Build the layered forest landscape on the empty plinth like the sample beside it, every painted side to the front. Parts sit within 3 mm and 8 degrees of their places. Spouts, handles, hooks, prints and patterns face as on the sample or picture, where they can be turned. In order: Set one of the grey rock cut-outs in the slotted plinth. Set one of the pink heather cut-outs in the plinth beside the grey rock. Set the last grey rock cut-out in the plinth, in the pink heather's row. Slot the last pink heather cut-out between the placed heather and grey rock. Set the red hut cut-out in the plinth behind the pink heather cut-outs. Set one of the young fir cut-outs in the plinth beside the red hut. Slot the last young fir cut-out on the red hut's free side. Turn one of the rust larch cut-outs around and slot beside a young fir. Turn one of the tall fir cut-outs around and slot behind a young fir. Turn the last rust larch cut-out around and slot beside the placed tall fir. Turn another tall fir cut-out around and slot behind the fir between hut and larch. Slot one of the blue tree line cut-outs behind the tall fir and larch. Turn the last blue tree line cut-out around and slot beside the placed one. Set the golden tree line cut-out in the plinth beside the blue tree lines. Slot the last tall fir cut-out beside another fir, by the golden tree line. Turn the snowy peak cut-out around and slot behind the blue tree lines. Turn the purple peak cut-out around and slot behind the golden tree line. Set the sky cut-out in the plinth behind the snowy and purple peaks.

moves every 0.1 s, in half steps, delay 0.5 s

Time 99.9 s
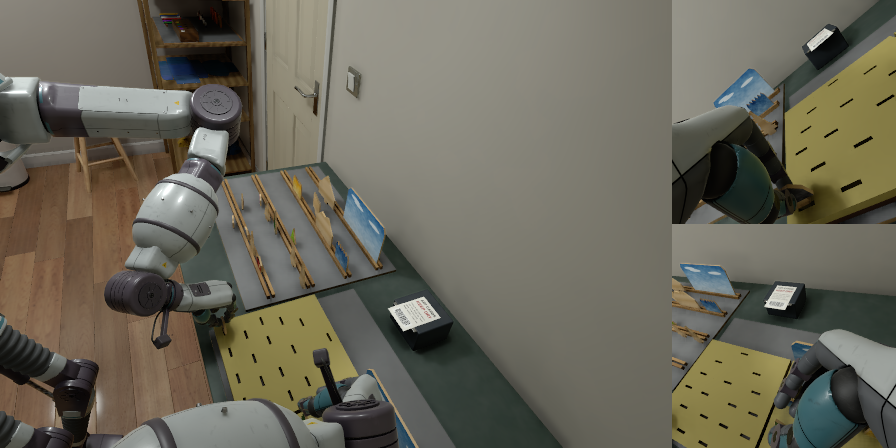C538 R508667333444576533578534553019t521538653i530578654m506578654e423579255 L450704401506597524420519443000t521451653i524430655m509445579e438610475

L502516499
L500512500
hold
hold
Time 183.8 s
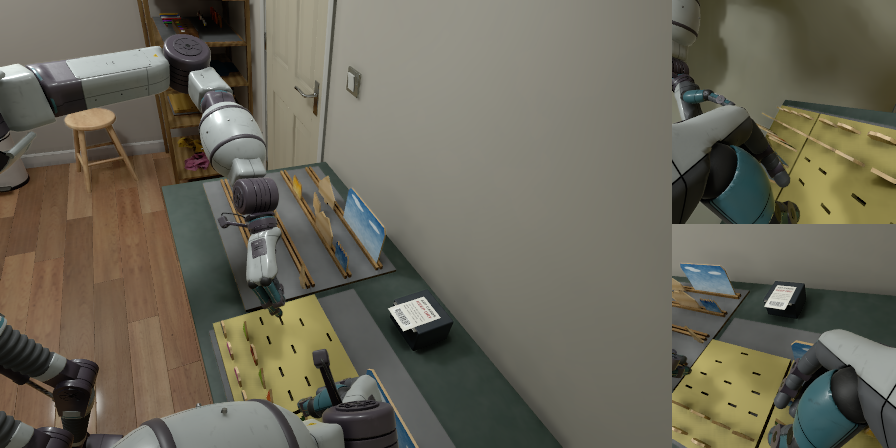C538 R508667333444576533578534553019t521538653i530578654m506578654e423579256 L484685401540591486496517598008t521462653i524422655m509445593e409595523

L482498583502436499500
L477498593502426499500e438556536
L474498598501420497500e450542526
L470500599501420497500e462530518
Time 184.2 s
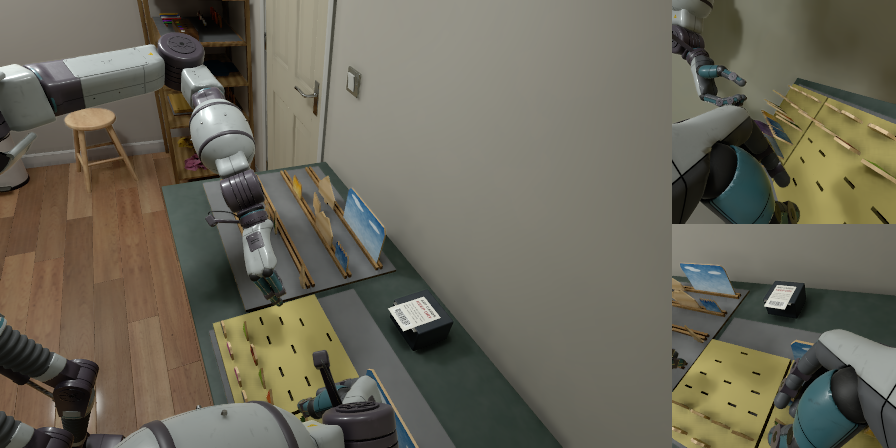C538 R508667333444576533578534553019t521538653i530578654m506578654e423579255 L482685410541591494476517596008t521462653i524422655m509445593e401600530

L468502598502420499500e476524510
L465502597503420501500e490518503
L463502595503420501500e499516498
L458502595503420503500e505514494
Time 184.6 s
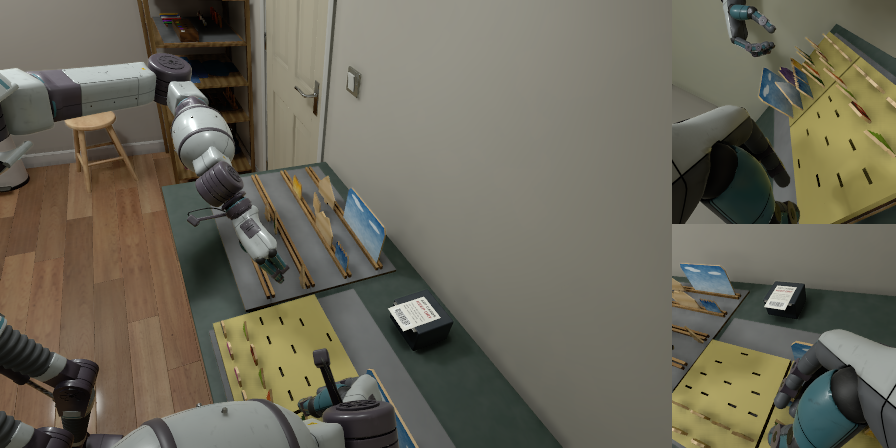C538 R508667333444576533578534553019t521538653i530578654m506578654e423579255 L478685427539591513438516577008t521462653i524422655m509445593e388615540

L454502594503420503500e510506491
L453502590503422503500e512498492
L455504579503430503500e512502492
L464506566503442503500e508506493
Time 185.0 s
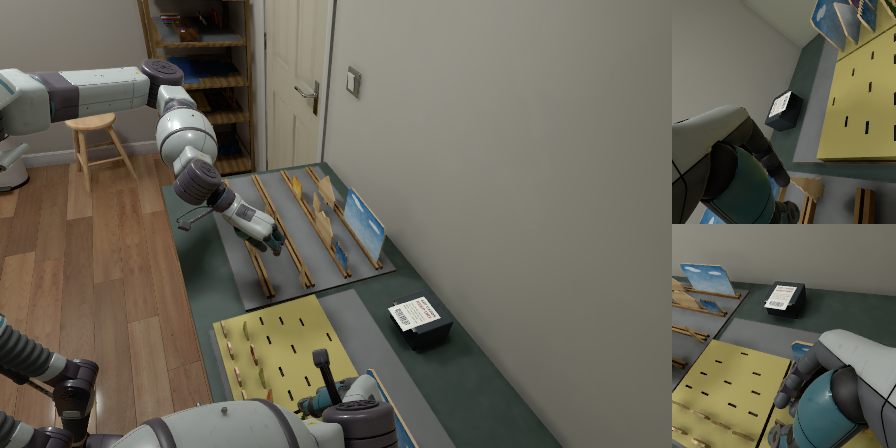C538 R508667333444576533578534553019t521538653i530578654m506578654e423579256 L472685448527591530407516532008t521462653i524422655m509445593e381620543

L474514544503458503500
L483520526503474503500
L491522511
L497514505
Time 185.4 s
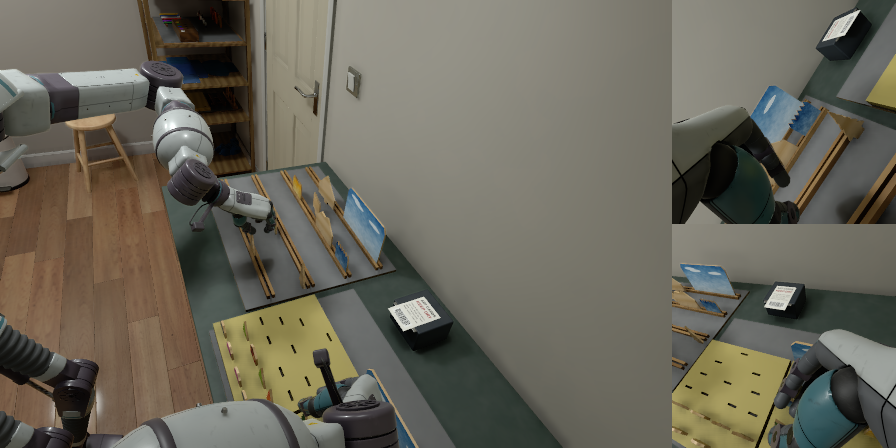C538 R508667333444576533578534553019t521538653i530578654m506578654e423579256 L462685467506592539404516479008t521462653i524422655m509445593e380621543

L500508500
hold
hold
hold
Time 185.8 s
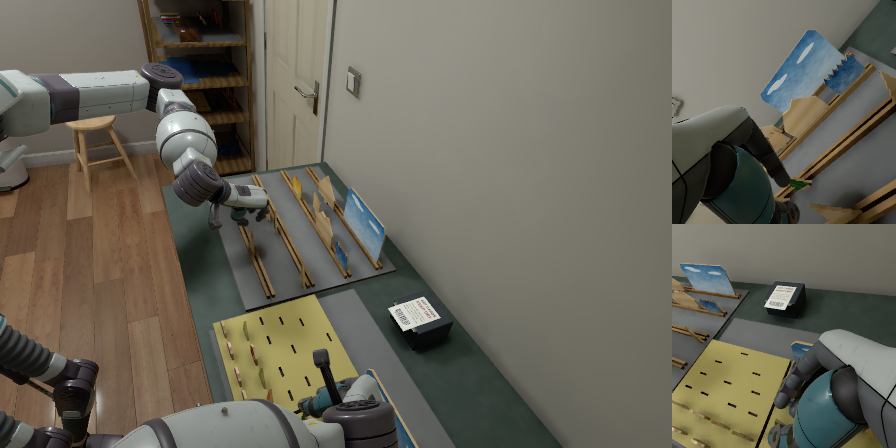C538 R508667333444576533578534553019t521538653i530578654m506578654e423579256 L456687477493592539415515450008t521462653i524422655m509445593e381623542

L502518499
L504536499
L504554499
L502554499500498500500e506520492
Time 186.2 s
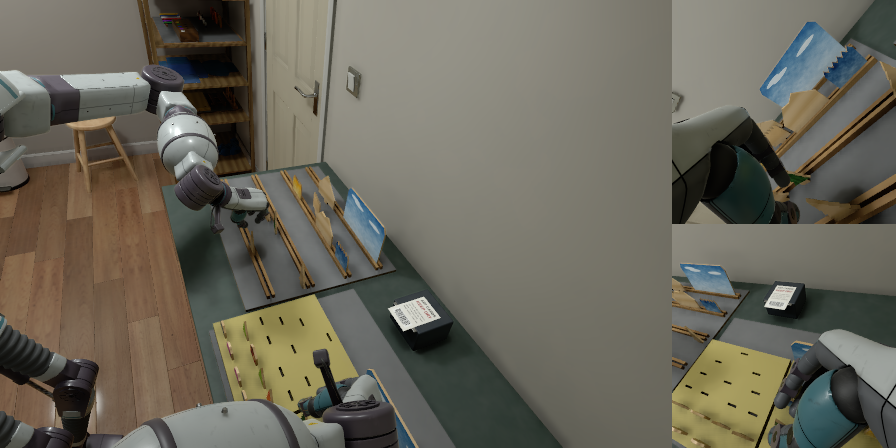C538 R508667333444576533578534553019t521538653i530578654m506578654e423579256 L455689478492591540415515449008t521462653i524422655m509445593e381624542

L500544500e505514494
L500530500500500500500
L500516500
hold
hold
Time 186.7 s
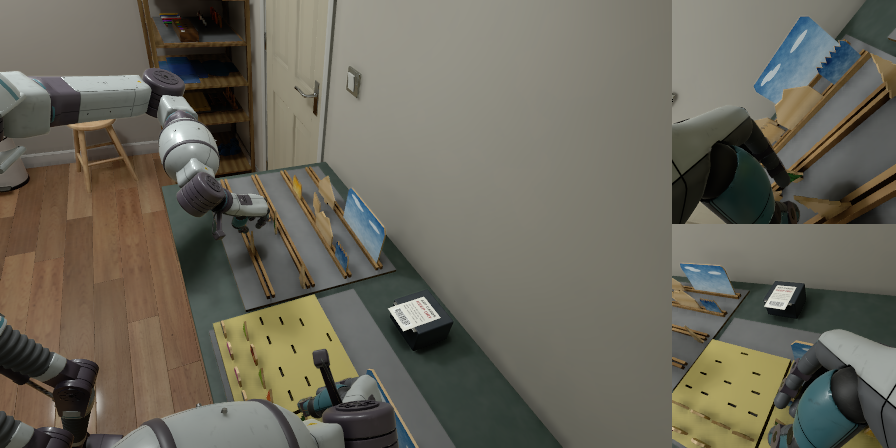C538 R508667333444576533578534553019t521538653i530578654m506578654e423579256 L456695478492591540415515449008t521462653i524422655m509445593e381627541

hold
Lt500499501i500503500
Lt501496500i501506500
Lt501495500i501506500
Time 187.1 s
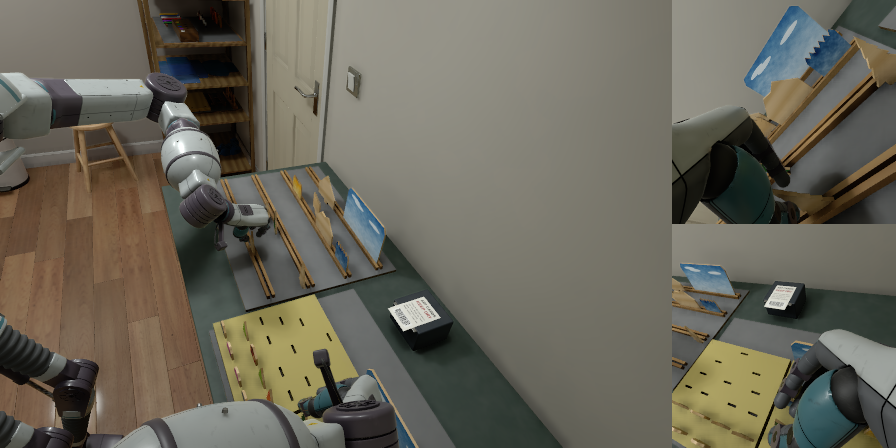C538 R508667333444576533578534553019t521538653i530578654m506578654e423579256 L456702478491591540415514449008t521462653i524422655m509445593e382629540

Lt501494500i501506500
Lt500496500i500506500
Lt500496500i501506500
Lt500495500i501506500
Lt500498500i501503500
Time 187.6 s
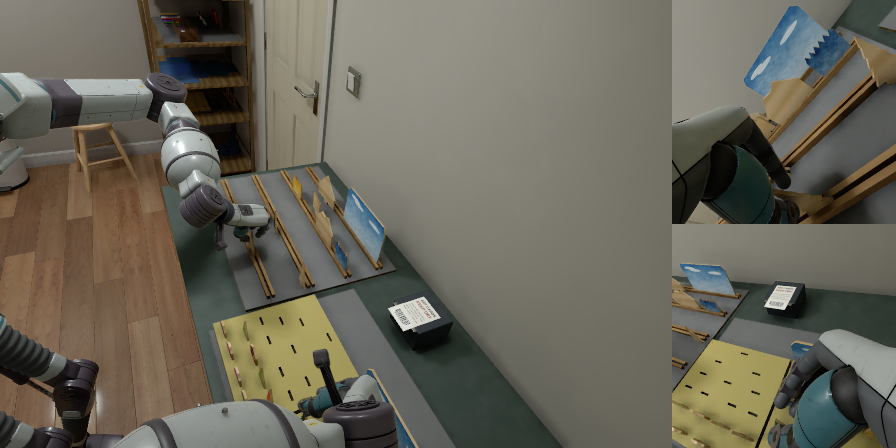C538 R508667333444576533578534553019t521538653i530578654m506578654e423579256 L456702478491591540415515449004t521460653i524426655m509445593e382629540

Lt500497499i500505498
Lt501494497i501508497m500500497
L500500500t501490496i501510496m500501496
L500492500
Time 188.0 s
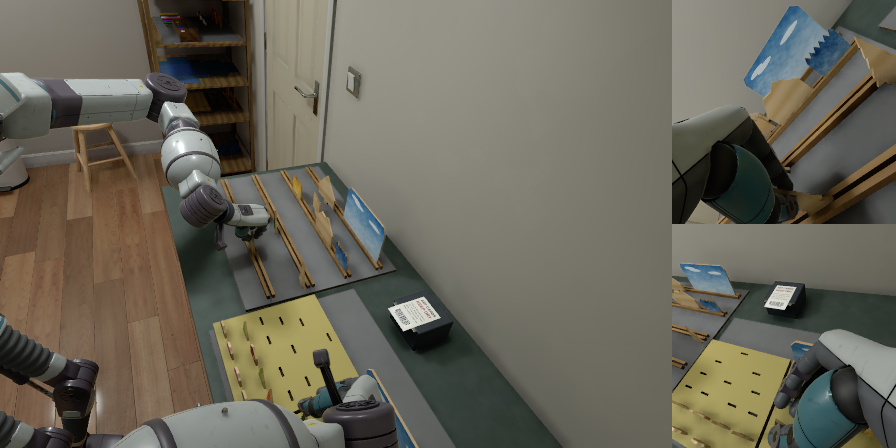C538 R508667333444576533578534553019t521538653i530578654m506578654e423579256 L456702478492591540415515449000t522455653i525432656m509445593e382629540

L500482500m500500496
L502458499500502500500t501491498m500500496
L503438495500508500500m500500496
L508430487499520503500m500500496e492462513
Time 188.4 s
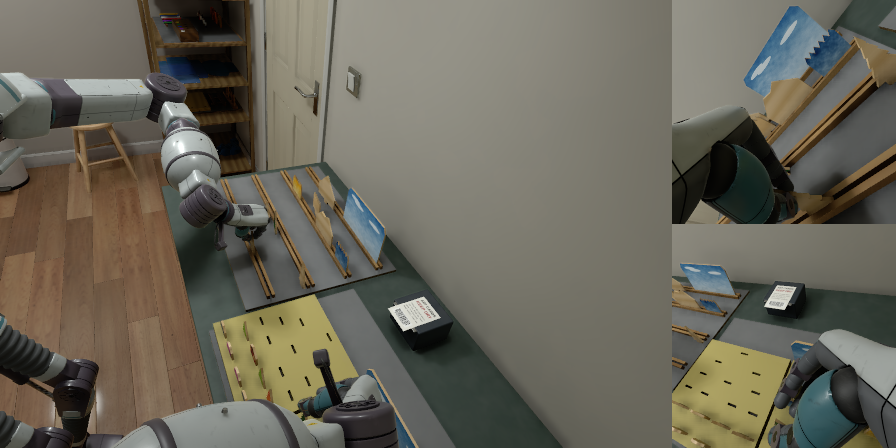C538 R508667333444576533578534553019t521538653i530578654m506578654e423579256 L456702478491591540415515449000t522455653i525434655m509445591e382629540

L514438477497534505500e488458516
L521458466497552505500m500500496e477462520
L525480459498566507500e469472520
L527494452498574507500e463476522
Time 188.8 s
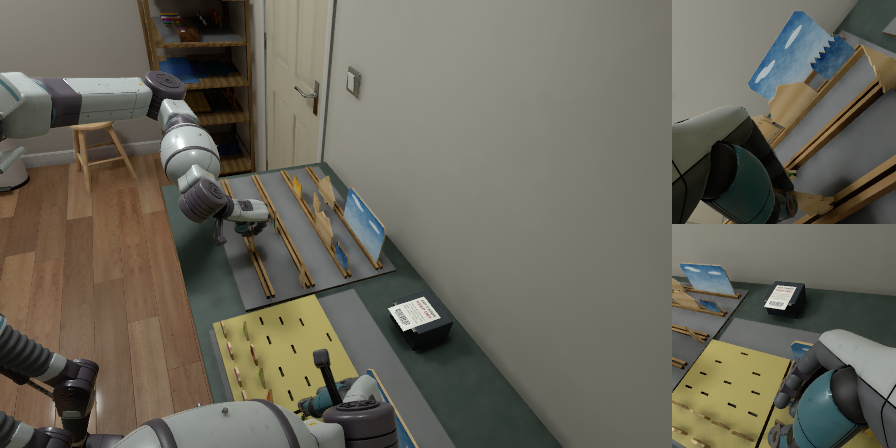C538 R508667333444576533577534553019t521538653i530578654m506578654e423579256 L456697478492591540415515450000t521454653i525434655m509446586e382628541

L524500450498578507500m500499498e459480523
L523502447497580505500e462480520
L521502447499582503500e462480520
L521500445499582503500e471478515
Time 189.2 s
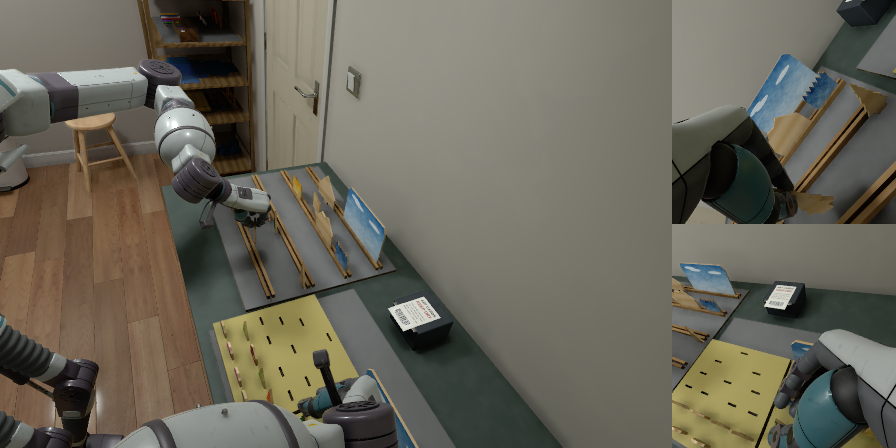C538 R508667333444576533577535553019t521538653i530578654m506578654e423579256 L460686472500591540404512475000t521454653i525434655m509446581e379620544

L517502448499582503500e480478510
L517500447497582503500e492476507
L513504448497580503500e506472500
L512500452496572501500e517468495
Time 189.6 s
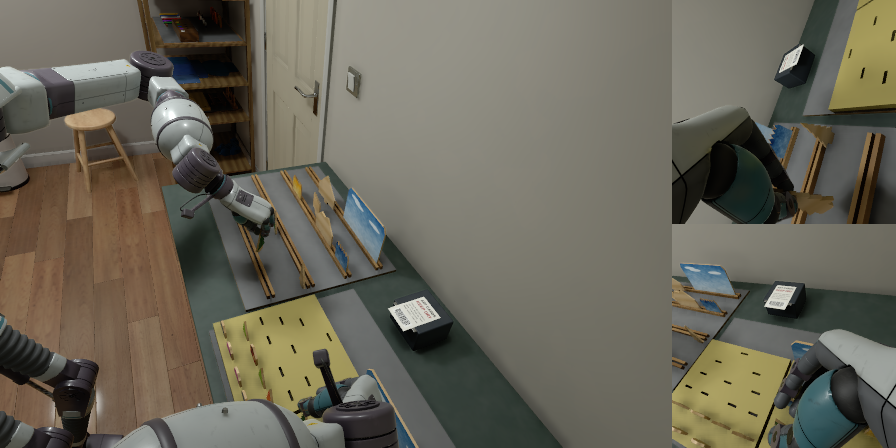C538 R508667333444576533577534553019t521538653i530578654m506578654e423579256 L465685462517592536404506528000t521454653i525434655m509445579e373616547

L510500457496564499500e524466490
L508502460496560501500e537458484
L509500462496556501500e542462481
L508502464496552501500e536490482
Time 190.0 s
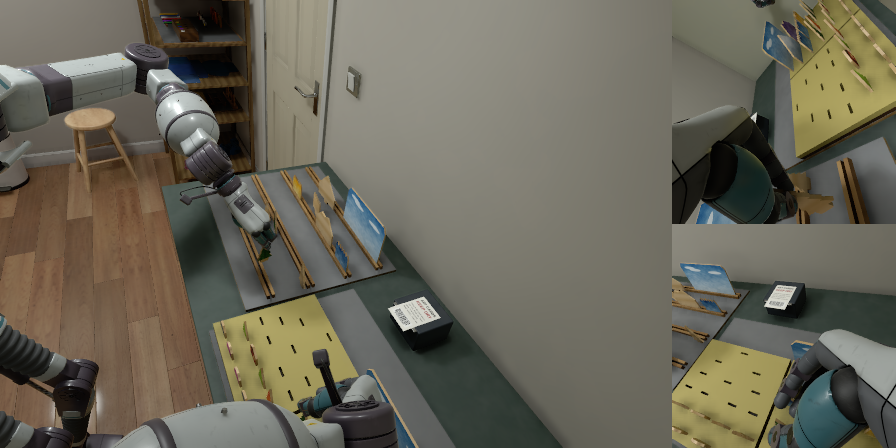C538 R508667333444576533577535553019t521538653i530578654m506578654e423579256 L469685450532592523434504575000t521454653i525434655m509445579e370612549

L508502466496550501500e531528484
L505504463496554501500e532556482
L504502459496558501500e542560472
L504500453496564501500e555550462
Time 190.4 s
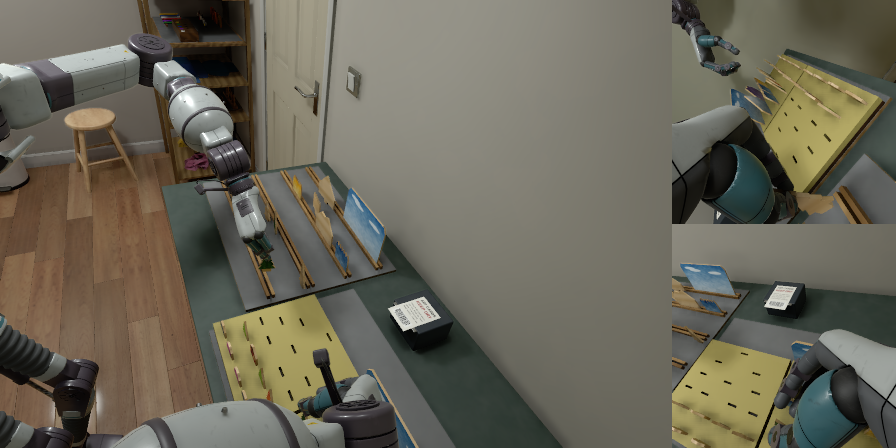C538 R508667333444576533578534553019t521538653i530578654m506578654e423579256 L471685441539592506473505596000t521454653i525434655m509445579e375604547

L504500446494574502500e574542448
L504502438495580504500e590540432
L504502438495580504500e595534422
L502502441495574504500e593524416
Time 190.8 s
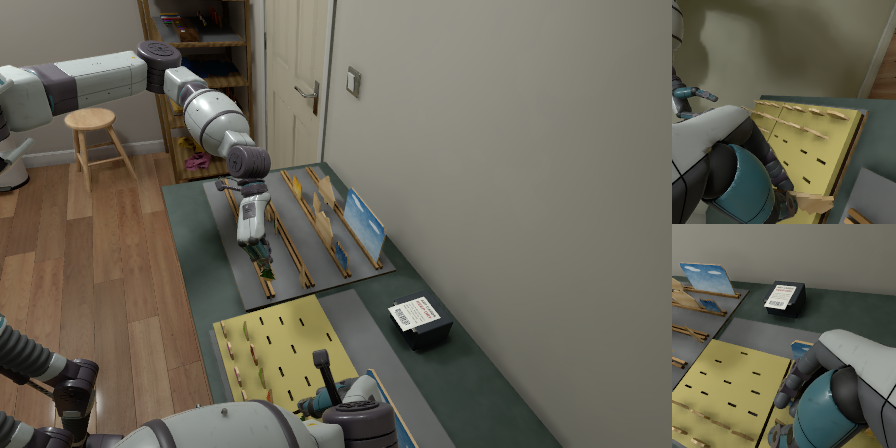C538 R508667333444576533577535553019t521538653i530578654m506578654e423579256 L472686433538592489510508599000t521454653i525434655m509445579e382607544

L500510454497558505500e575518426
L500518466499540504500e555516441
L499534484501522502500e530518463
L498542494e513518481
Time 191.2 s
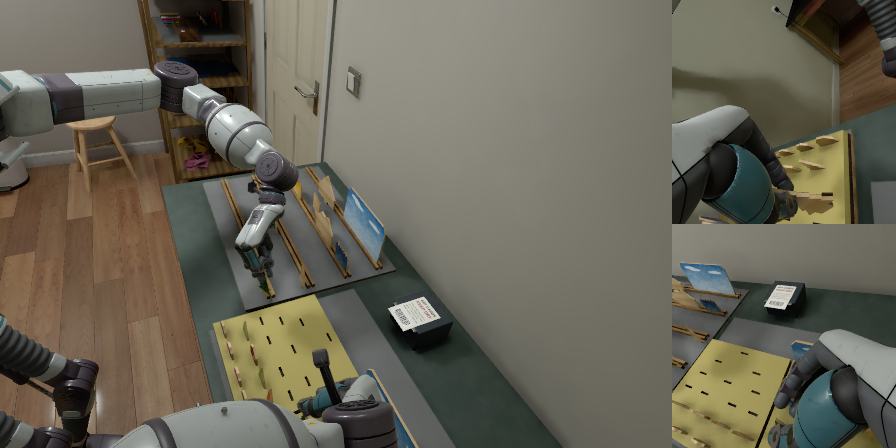C538 R508667333444576533577535553019t521538653i530578654m506578654e423579256 L472685421526591469557512581000t521454653i525434655m509445579e395617534

L501536502
L500522500
L500510500
hold
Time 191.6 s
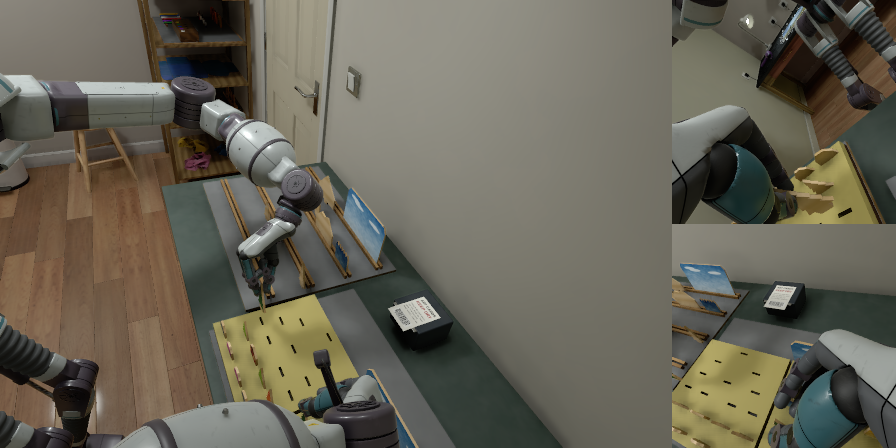C538 R508667333444576533577534553019t521538653i530578654m506578654e423578256 L472687412510591459582516555000t521454653i525434655m509445579e410621520

hold
hold
L500502500
L499508498
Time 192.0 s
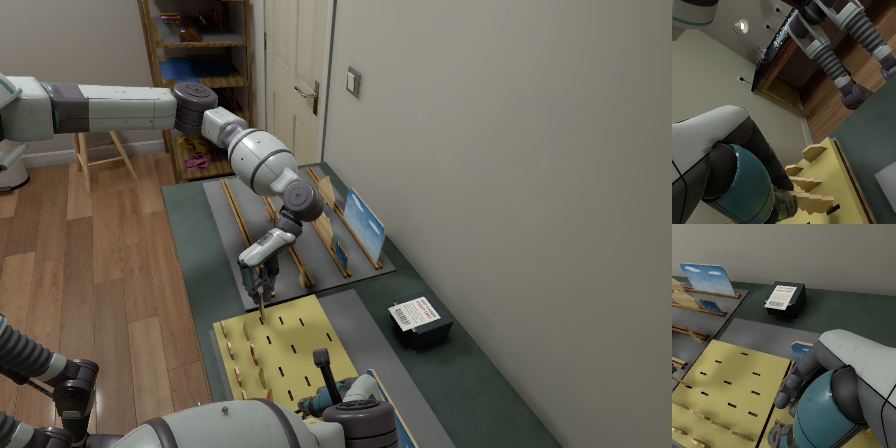C538 R508667333444576533578534553019t521538653i530578654m506578654e423579256 L472694412509591459583515553000t521454653i525434655m509445579e412625517

L499514496500498500500
L499514496
L499512498
L500510500t502491497m500499500
L498514501
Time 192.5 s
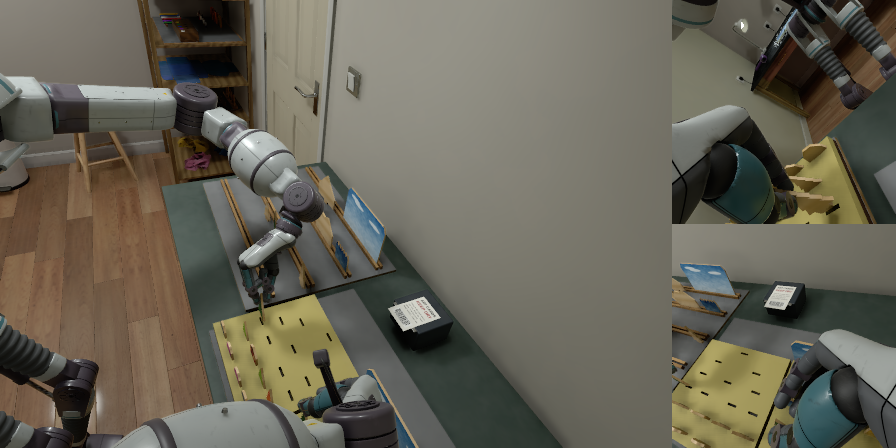C538 R508667333444576533578534553019t521538653i530578654m506578654e423579256 L472694412509591460583515553000t521454653i525434655m509445579e412625517

L500516500
L500518500
L500512500
hold
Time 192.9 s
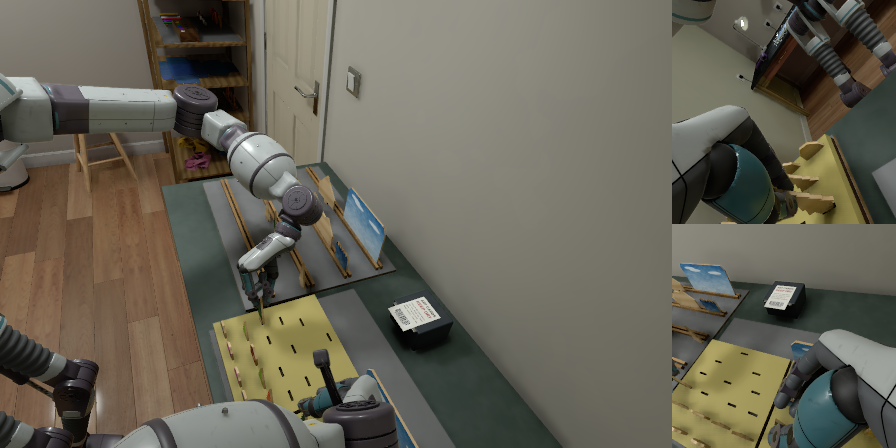C538 R508667333444576533578534553019t521538653i530578654m506578654e423579256 L472696411510591460583515554000t521454653i525434655m509445579e411626517

hold
hold
Lt501496499i501505499
Lt501500500i500501500
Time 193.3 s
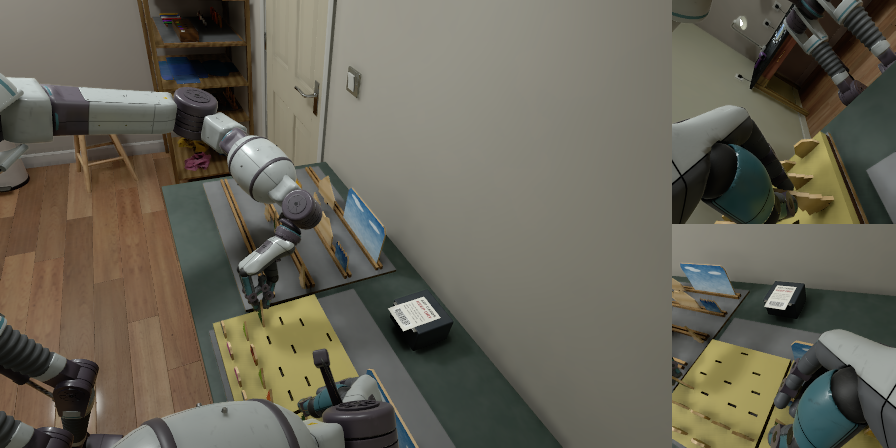C538 R508667333444576533578534553019t521538653i530578654m506578654e423579256 L472699411510591460583515554000t522454653i525434655m509444579e411628517

Lt500501500i500499500
Lt500501500
Lt500501500
Li500499500
Lt500505500i499495500m500500501
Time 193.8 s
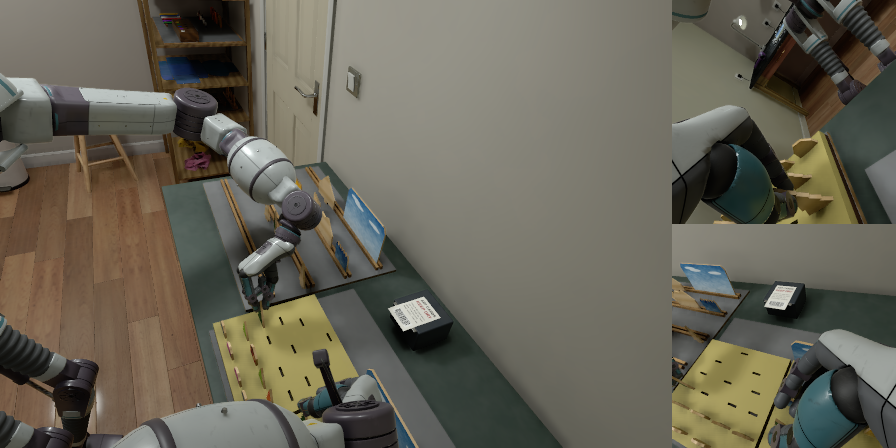C538 R508667333444576533578534553019t521538653i530578654m506578654e423579256 L472700411510591460583515554000t521454653i525433655m509444579e411628517

Lt500509500i498488500m500501506
Lt500507500i499491499m500502509
Lt500503500m500501505
Lt500499500i500499500m500500503
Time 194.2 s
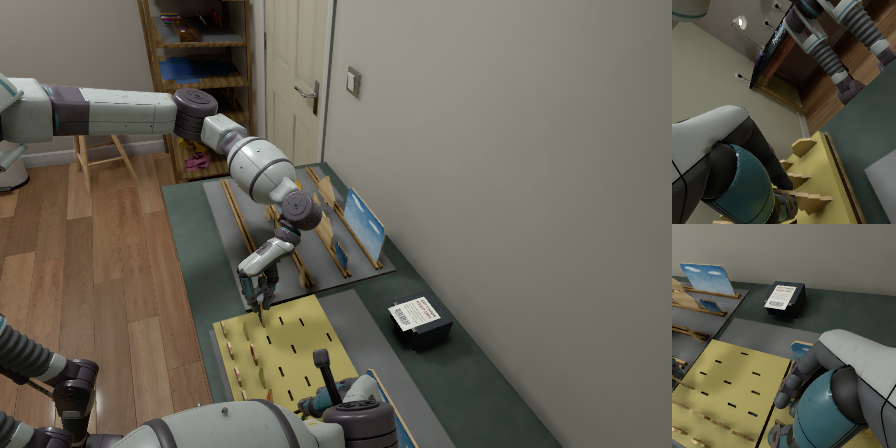C538 R508667333444576533578534553019t521538653i530578654m506578654e423579256 L472700411510591460583515554000t521456653i525432655m509444579e411629517

Lm500500503
L500496500
L500490500m500500503e501490502
L501476502m500500503e502482506
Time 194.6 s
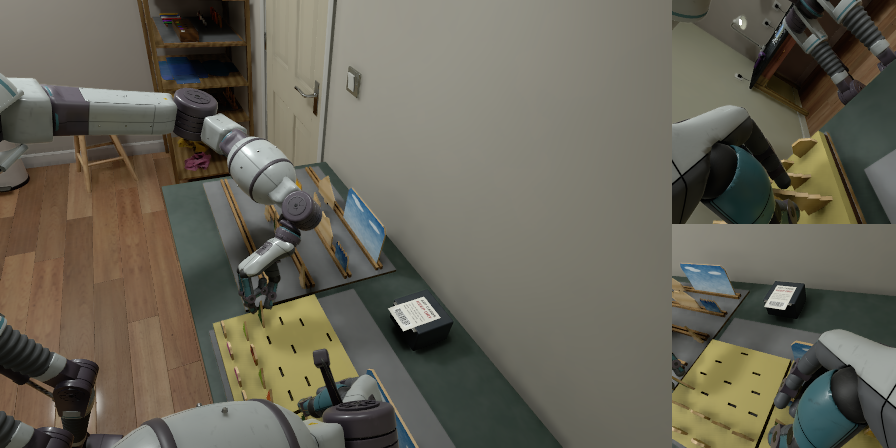C538 R508667333444576533578534553019t521538653i530578654m506578654e423579256 L472700411510591460583515554008t521463653i523423655m509445584e411628517

L501458502e499476509
L499450509500494500500m499500502e489476520
L497448518499484498500e471474536
L490468537502466499500m500500501e448478556
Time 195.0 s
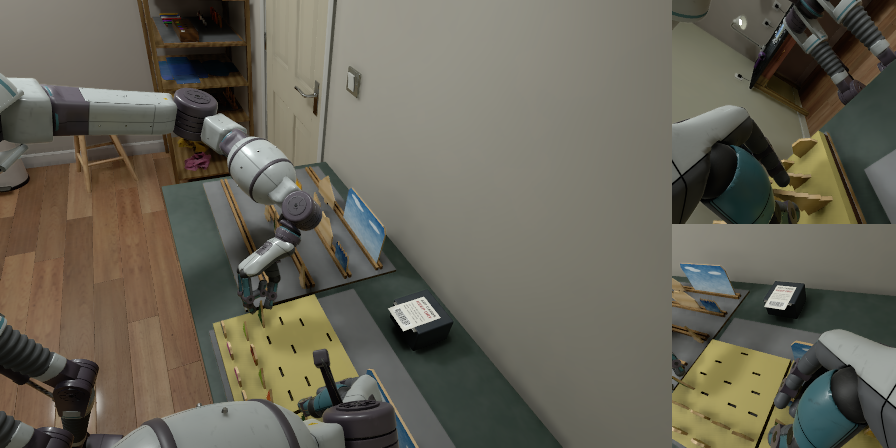C538 R508667333444576533578534553019t521538653i530578654m506578654e423579256 L472700411510591460583515554008t521462653i523421655m509446589e411628517

L490482555501450497500e421480577
L487494573501436497500e400480588
L486500582501426497500e386476590
L487498586502420499500e381468583
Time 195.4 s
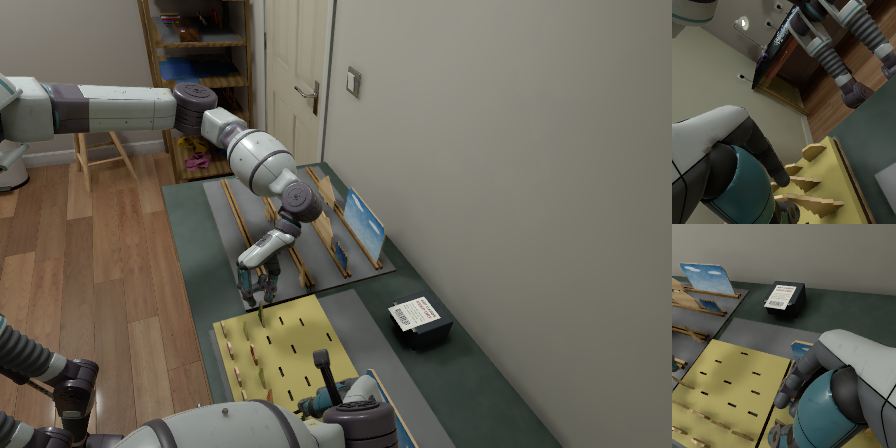C538 R508667333444576533578534553019t521538653i530578654m506578654e423579256 L472693412511591460582515555008t521462653i523421655m509446592e411624519

L485500586500420500500e383464574
L488502581500424500500e397462559
L491502572501432497500e417462543
L492500563501440497500
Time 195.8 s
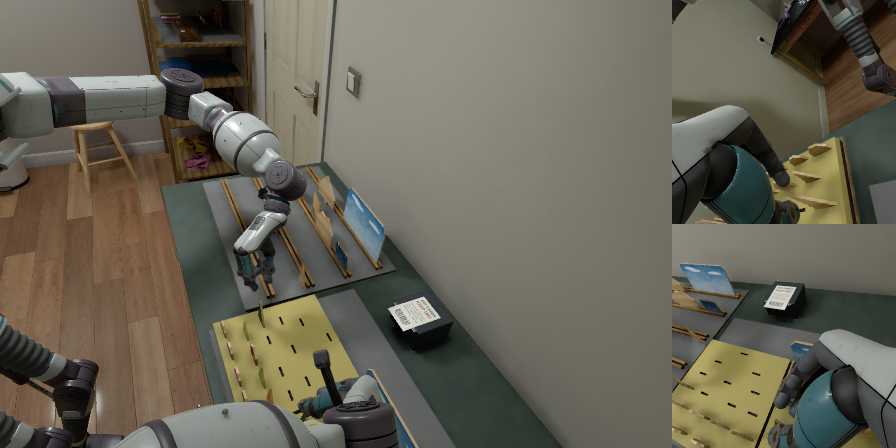C538 R508667333444576533577535553019t521538653i530578654m506578654e423579256 L470688422524591467561513578008t521462653i523421655m509446593e397620532

L493500559502444499500
L493500557500446500500e441498520
L495500556500448500500e441520518
L494502561500444500500e440532517
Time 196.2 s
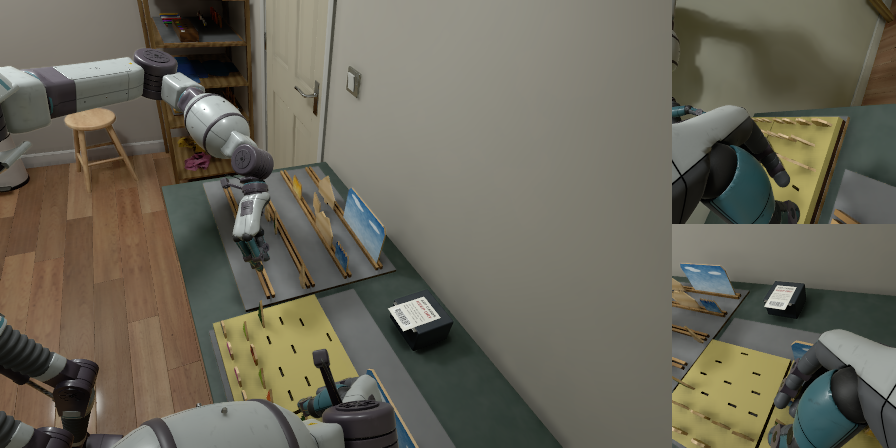C538 R508667333444576533578534553019t521538653i530578654m506578654e423579256 L468688440537592486511511599008t521462653i523421655m509446593e375612547

L494502567502438499500e447530512
L494500575502432499500
L496498581502426499500
L497500585499422498500
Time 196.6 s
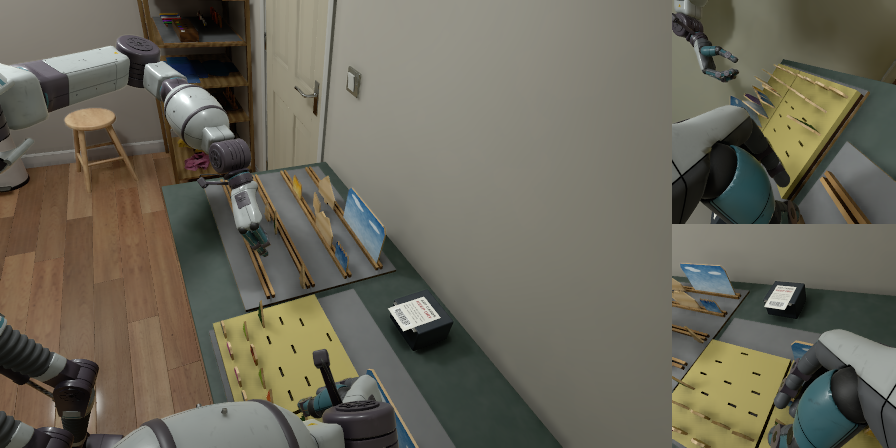C538 R508667333444576533578534553019t521538653i530578654m506578654e423579256 L467688453540592502471510595008t521462653i523421655m509446593e362608552

L498500587501420497500
L496500589501420497500
L496500587502420499500e516508497
L496502587502420499500e527508494
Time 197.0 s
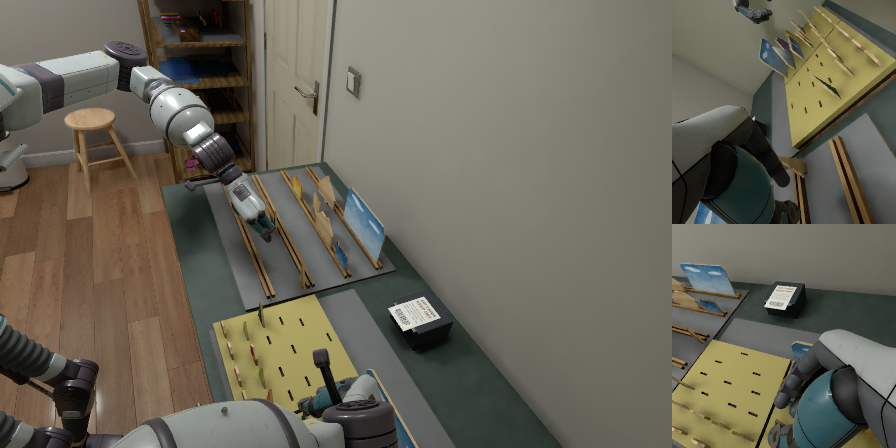C538 R508667333444576533578534553019t521538653i530578654m506578654e423578256 L466688467535592518435510575008t521462653i523421655m509446593e351613555

L496500589504420499500e535510491
L495502590504420499500e538516488
L496502589504422499500e540516487
L498502587504426499500e540514487
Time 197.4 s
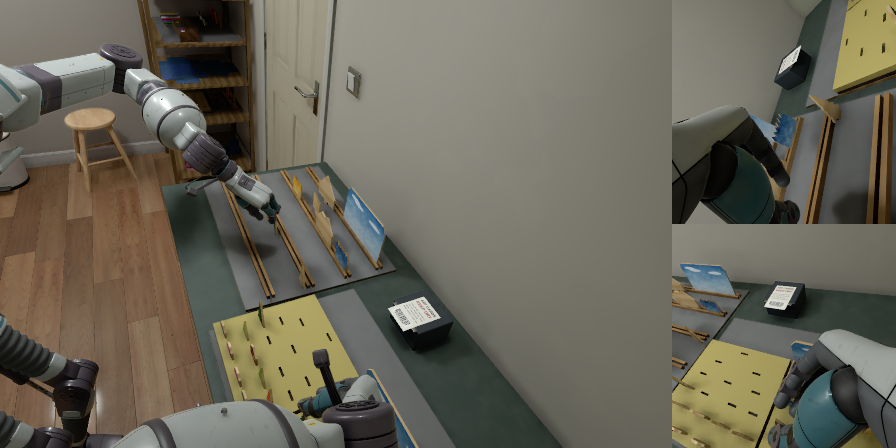C538 R508667333444576533578534553019t521538653i530578654m506578654e423579256 L465688485522592533405511531008t521462653i523421655m509446593e348616555

L497504576504434501500e540510487
L496510562504446501500e536506489
L496516541503462501500e527502492
L497520524503478501500e520508492
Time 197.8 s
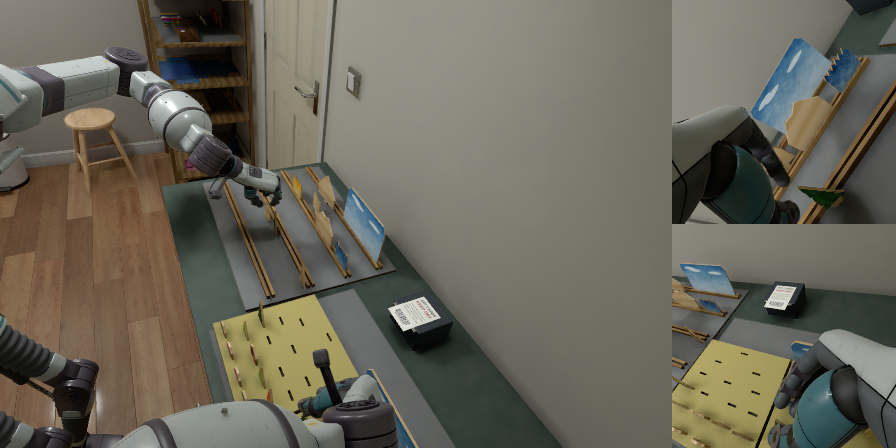C538 R508667333444576533578534553019t521538653i530578654m506578654e423579256 L463688503503592539404513477008t521462653i523421655m509446593e353617554

L499518509
L499514503
L500506500501500502500
hold
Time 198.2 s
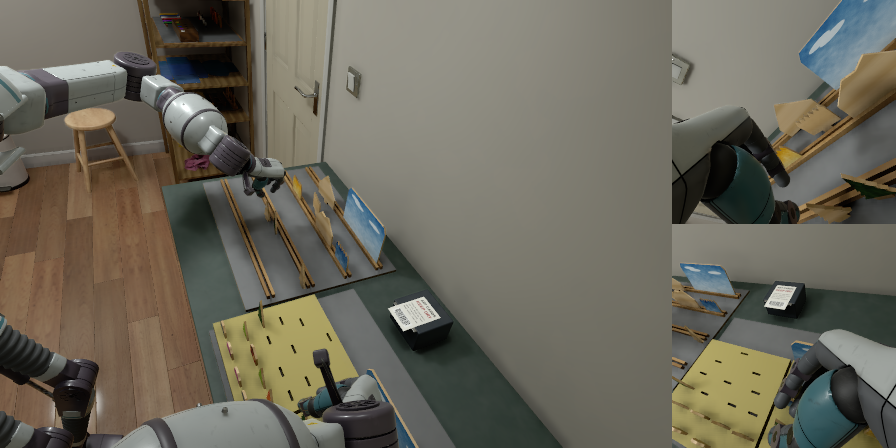C538 R508667333444576533578534553019t521538653i530578654m506578654e423579256 L462689519487592537424515437008t521462653i523421655m509446593e359619552

hold
hold
L501500497500506500500
L501502496500514500500
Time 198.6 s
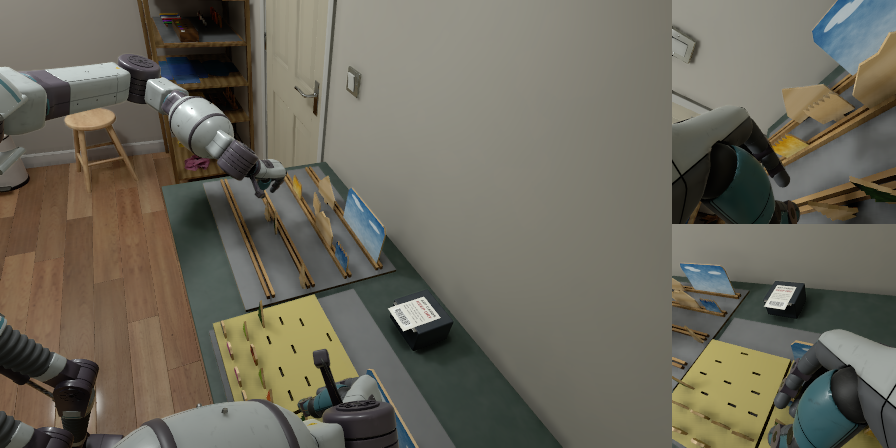C538 R508667333444576533578534553019t521538653i530578654m506578654e423579256 L461692522483591537430515430008t521462653i523421655m509446593e362620551

L498518494500518500500
L496534495500518500500
L497550499
L500552500
L503544501
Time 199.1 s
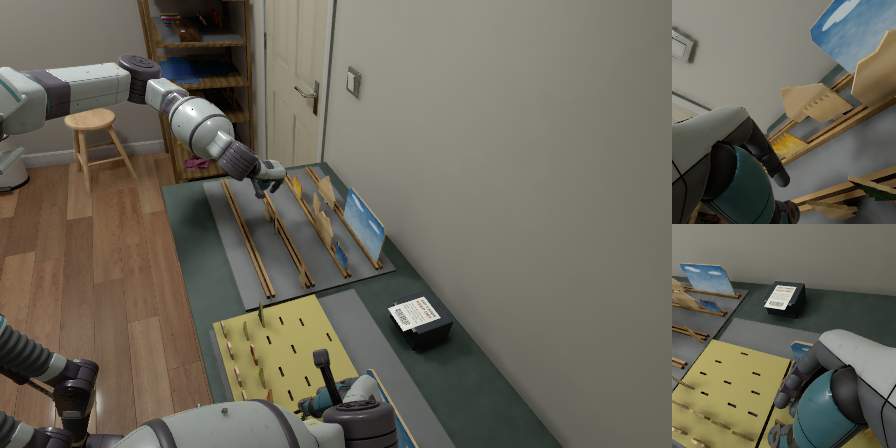C538 R508667333444576533578534553019t521538653i530578654m506578654e423579256 L461692522482591537430515431008t521462653i523421655m509446593e362620551

L500530500
L500514500
hold
hold
